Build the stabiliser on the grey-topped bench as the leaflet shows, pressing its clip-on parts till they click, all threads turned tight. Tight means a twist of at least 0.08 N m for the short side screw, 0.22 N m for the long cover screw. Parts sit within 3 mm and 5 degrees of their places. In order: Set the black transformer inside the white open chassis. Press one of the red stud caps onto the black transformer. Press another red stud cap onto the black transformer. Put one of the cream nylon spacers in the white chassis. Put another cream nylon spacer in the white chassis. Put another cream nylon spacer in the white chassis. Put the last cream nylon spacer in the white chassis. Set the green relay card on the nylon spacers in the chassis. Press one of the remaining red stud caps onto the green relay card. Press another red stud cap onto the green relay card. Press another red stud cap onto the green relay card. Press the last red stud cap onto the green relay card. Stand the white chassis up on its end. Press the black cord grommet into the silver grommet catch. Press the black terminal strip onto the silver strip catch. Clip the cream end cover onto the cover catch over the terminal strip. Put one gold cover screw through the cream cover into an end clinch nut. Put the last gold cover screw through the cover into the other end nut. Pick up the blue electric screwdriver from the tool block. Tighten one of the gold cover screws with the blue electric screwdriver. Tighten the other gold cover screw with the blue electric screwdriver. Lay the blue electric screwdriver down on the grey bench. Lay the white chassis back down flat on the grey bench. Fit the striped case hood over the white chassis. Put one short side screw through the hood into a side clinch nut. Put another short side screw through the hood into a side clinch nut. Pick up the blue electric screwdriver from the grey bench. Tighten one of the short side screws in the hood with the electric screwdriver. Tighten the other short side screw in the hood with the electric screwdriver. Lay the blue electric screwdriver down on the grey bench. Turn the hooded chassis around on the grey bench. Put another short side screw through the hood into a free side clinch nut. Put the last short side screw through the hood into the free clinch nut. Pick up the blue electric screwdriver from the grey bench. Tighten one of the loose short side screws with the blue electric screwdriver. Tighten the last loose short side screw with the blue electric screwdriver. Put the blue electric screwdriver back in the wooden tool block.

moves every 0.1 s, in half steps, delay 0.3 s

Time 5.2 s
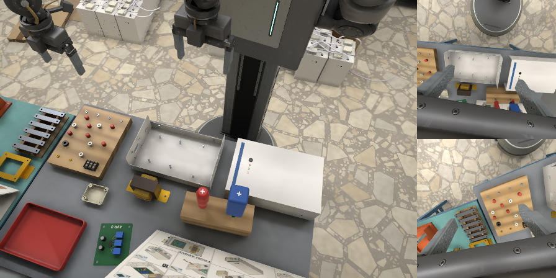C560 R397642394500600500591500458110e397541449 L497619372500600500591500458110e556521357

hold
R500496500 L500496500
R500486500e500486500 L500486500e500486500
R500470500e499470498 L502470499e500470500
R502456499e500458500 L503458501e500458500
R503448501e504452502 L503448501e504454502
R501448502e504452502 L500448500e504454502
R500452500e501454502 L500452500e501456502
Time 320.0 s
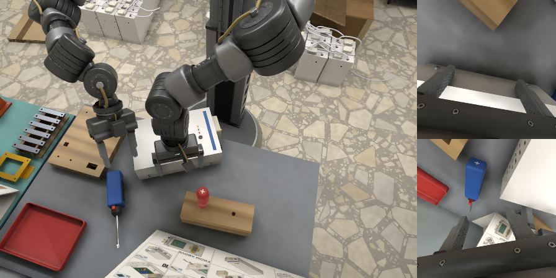C560 R440665328507584447581526553066e397614415 L479686333502599490403500478109e526579346

R482552476505524487500
R488554486503514493500
R493556493502508496500
R497550495
R499536498
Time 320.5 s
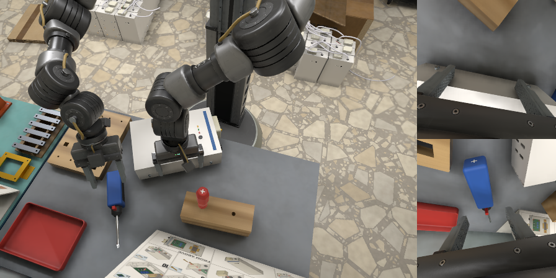C560 R432676317509588454597502522066e406613408 L479686333502599490403500478109e526579346

R500518500498500501500
R498504501
hold
hold
R503522491
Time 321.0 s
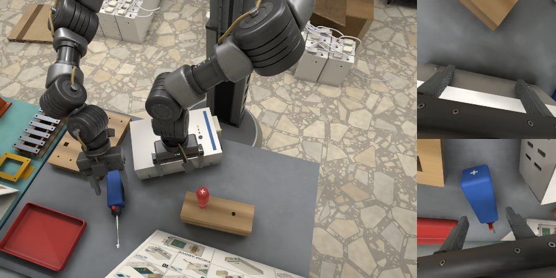C560 R432686316509588454598501520066e410616408 L479686333502599490403500478109e526579346

R505542479499498498500
R508548476
R506540477
R504526488
hold
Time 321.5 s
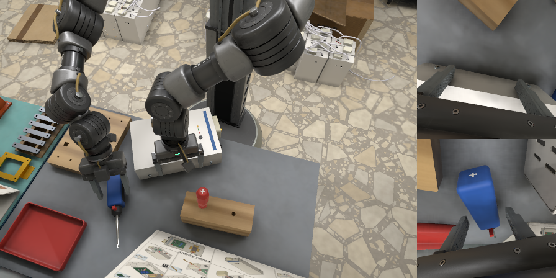C560 R432691313510588454598500521066e414616406 L479686333502599490403500478109e526579346

R499500498
R500500500500500500460
R500498500500500500460
R500498500500500500460
R500498500500500500460
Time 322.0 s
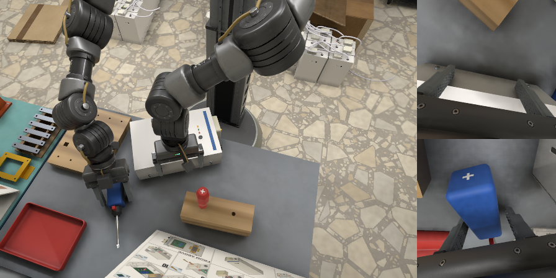C560 R433696311510588454598500521066e421615403 L479686333502599490403500478109e526579346

R500500500500500500490
R500500500500500500490
R500500500500500500490
hold
hold
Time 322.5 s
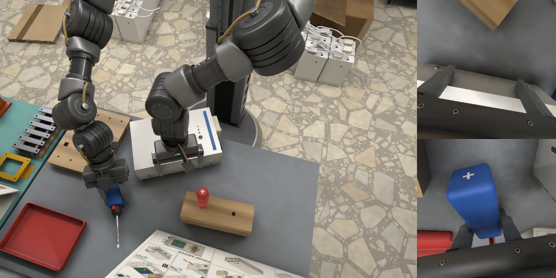C560 R433696311510588454598500521042e421615403 L479686333502599490403500478109e526579346

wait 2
R500472500
R501446504
R504426527499500496500e429500531
R509422557499500491500
R510430583497500488500
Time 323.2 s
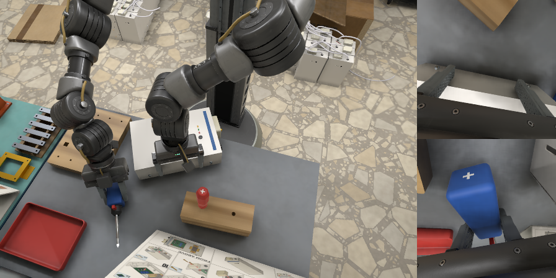C560 R433692311510588454598500521042e420615403 L479686333502599490403500478109e526579346

R513442598497500485500
R517452607497498485500
R521460609498498482500
R525470611498498482500
R528476614499498481500e456524581
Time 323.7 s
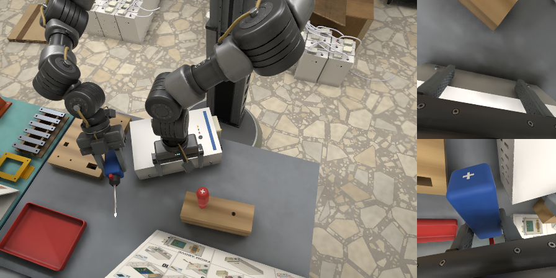C560 R435675329517586452598492520042e400620417 L479686333502599490403500478109e526579346

R533484613502498482500e453510577
R536490613504496481500e452502579
R538498614503494479500e460508583
R541504615503494479500e470516588
R546508614504494478500
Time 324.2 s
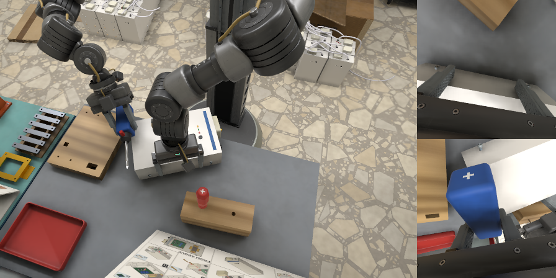C560 R441669358531582451595477521042e387627438 L479686333502599490403500478109e526579346

R546510611504492478500
R550516609507492478500
R551522608507492478500
R553526604505494479500
R556532600507496481500
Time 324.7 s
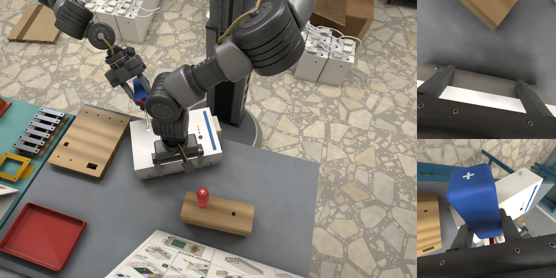C560 R452671388548576456588460526042e380631461 L479686333502599490403500478109e526579346

R559538595509498484500
R562544588510500486500
R568550579513502487500
R572554567515504490500
R574554542514506493500
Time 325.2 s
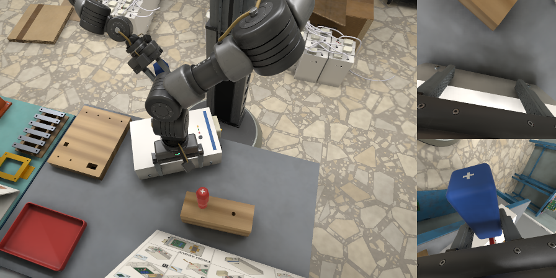C560 R466680414561570463579444525042e382636484 L479686333502599490403500478109e526579346

R568548512511506495500
R546528479508504497500
R524510460
R506498467
hold
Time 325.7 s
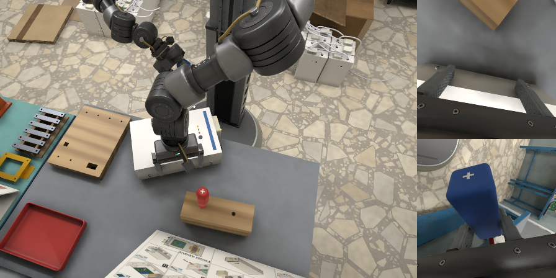C560 R484693425565569469575436515042e396646496 L479686333502599490403500478109e526579346

hold
R499498503
hold
hold
R503498493500498500500
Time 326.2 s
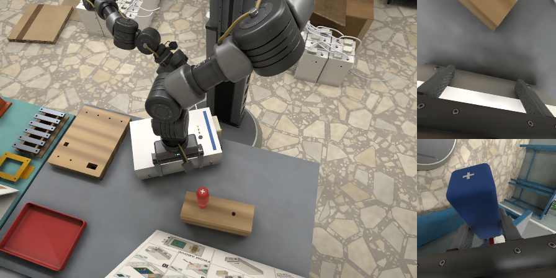C560 R485694420565569469575436514042e399649489 L479686333502599490403500478109e526579346

R504496488
R504496488
R503498491
R503498491
R502498489
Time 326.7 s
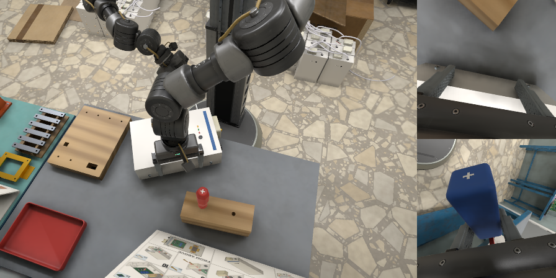C560 R486693418565569469575436515042e400650488 L479686333502599490403500478109e526579346

R502498489
hold
R504500488
hold
hold
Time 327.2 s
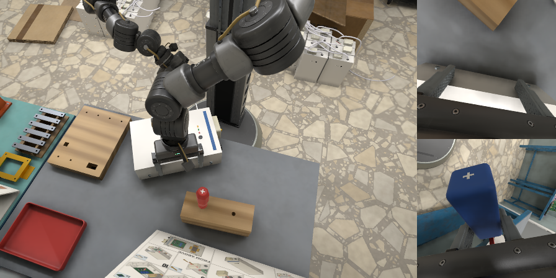C560 R486693417565569470575436515042e400650486 L479686333502599490403500478109e526579346

hold
hold
R504498488
hold
hold
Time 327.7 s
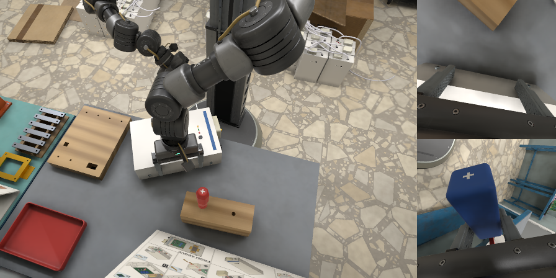C560 R486693417565569469575436515042e400650486 L479686333502599490402500478109e526579346

hold
R504500488
hold
hold
hold
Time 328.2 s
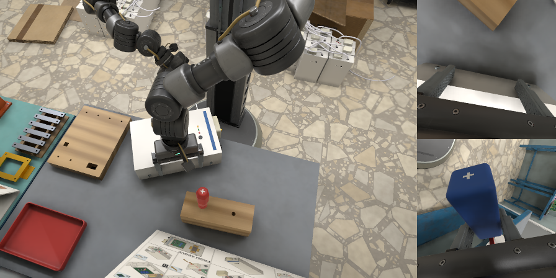C560 R486693417565569469575436515042e400650485 L479686333502599490402500478109e526579346

hold
R504498488
hold
hold
R504500488
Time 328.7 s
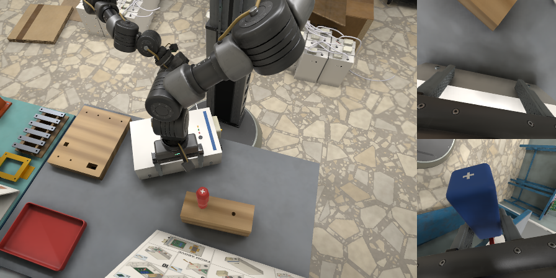C560 R486693417565569469575436515042e400650485 L479686333502599490402500478109e526579346

hold
hold
hold
hold
R502498489
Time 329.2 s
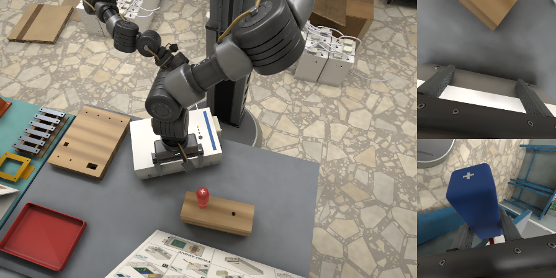C560 R487693416565569469575436515042e400650485 L479686333502599490402500478109e526579346

hold
R504500488
R504500488
hold
hold
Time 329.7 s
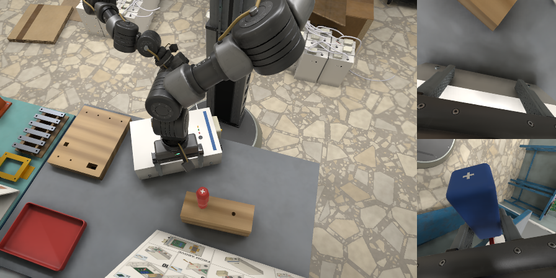C560 R487693416565569470575436515042e400650485 L479686333502599490402500478109e526579346

R503498491
hold
R502498489
hold
hold
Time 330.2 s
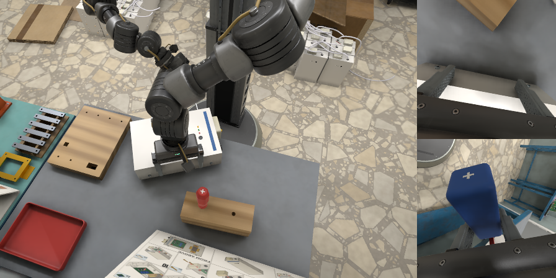C560 R487693416565570470575436516042e401651484 L479686333502599490402500478109e526579346

hold
R505498489
hold
R504498488
hold
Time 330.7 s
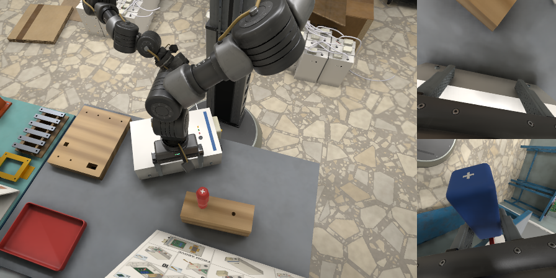C560 R486693416565570470576437516042e400650484 L479686333502599490402500478109e526579346

hold
R504498495
R503498501
R501498502
R501498504
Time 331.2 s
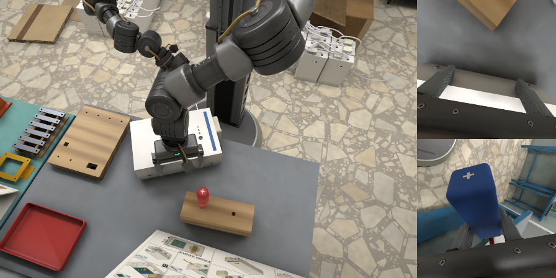C560 R487694416564570470576437516042e401651484 L479686333502599490402500478109e526579346

R499498506503502501500
R497498507501502504500
R497500507498500508500
R497500509500500510500
R497498509500500510500
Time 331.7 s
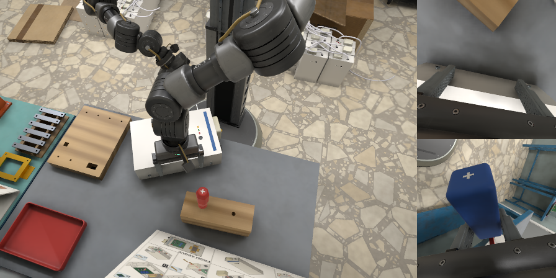C560 R487693416563571469577438516042e401651484 L480686333502599490402500478109e526579346

R495500511498500511500
R497500509498500511500
R500498507
R501498504499500503500
hold
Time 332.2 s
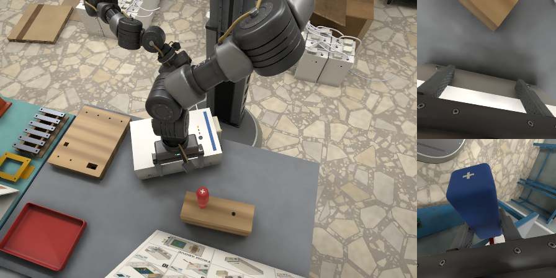C560 R486694417556576467583446517042e402651484 L480686333502599490402500478109e526579346

hold
hold
R494498526
R484498547
R455498545499500506500
R425500524498500511500
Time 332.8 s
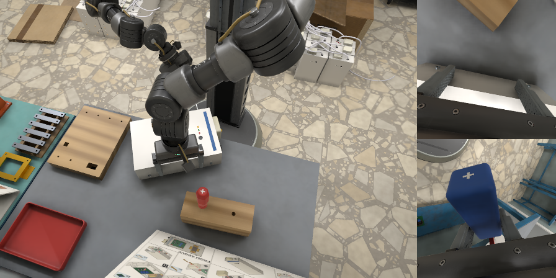C560 R486694418554577467584448517042e402652484 L479686333502599490402500478109e526579346

R406500503497500514500
R398500489497500514500
R397500483497498517500
R394500482497498517500
R393500485497500517500
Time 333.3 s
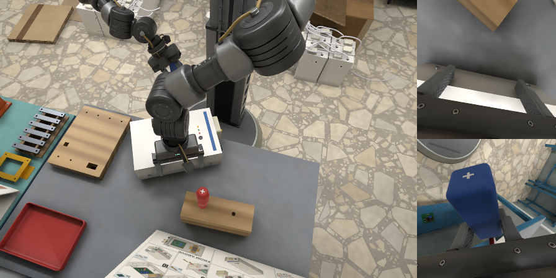C560 R472694425549580466587454518042e392644494 L479686333502599490402500478109e526579346

R400500481497500517500
R418500468497500514500
R441498453498500511500
R474498450
R499498455
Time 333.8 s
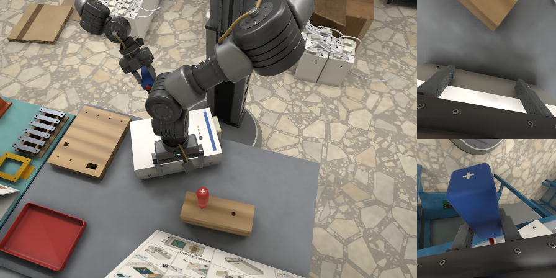C560 R445694420538585464593468520042e379632494 L479686333502599490402500478109e526579346

R506498474
hold
hold
hold
R500498500
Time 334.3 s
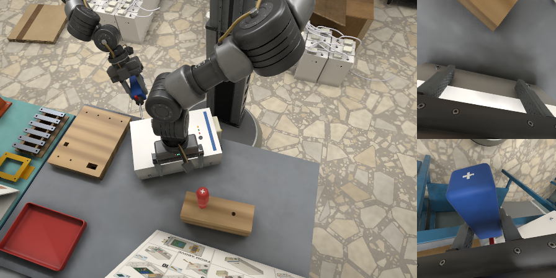C560 R438694409533587463594473520042e378632486 L479686333502599490402500478109e526579346

R502498499
R504496495
R506496491
R505498489500502500500
R503498491
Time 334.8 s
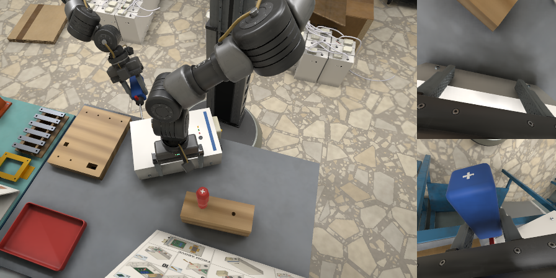C560 R438694409533587463594473520042e378632485 L479686333502599490402500478109e526579346

R503498491
R501498487
R501498487
hold
hold
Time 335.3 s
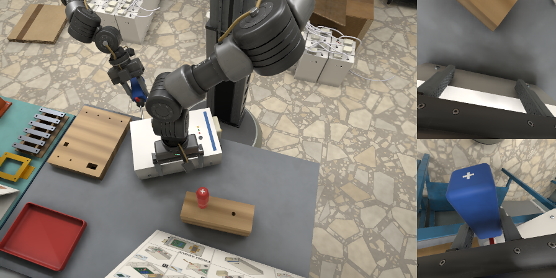C560 R439694407533587463594473520042e379633483 L479686333502599490402500478109e526579346

hold
R504500488
hold
R503498486
hold
